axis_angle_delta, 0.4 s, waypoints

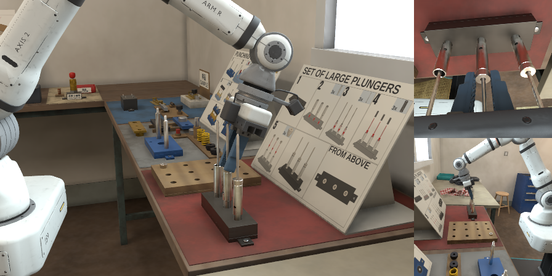R 529 -64 114, -37 -7 -93, 19 -98 0, 19. Camera 403 -899 392, 10 96 -26, 99 -11 -2

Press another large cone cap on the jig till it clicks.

position: 0.0 0.0 -0.5; gripper: 3.2
